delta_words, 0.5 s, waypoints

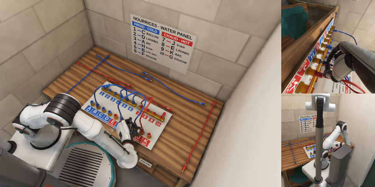R -38 1038 528, 55 44 71, -79 -2 62, 0, tips 24 51 155, 27 81 158, 9 64 89, -14 61 80, -31 59 73. Base. Camera 1124, 0 80 59, 100 0 0

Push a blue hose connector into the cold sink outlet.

R down 12 near 1 tipaway 3 tipleft 4 open 1t502524487i504477484m500499500r500500500l501500501 B500500500
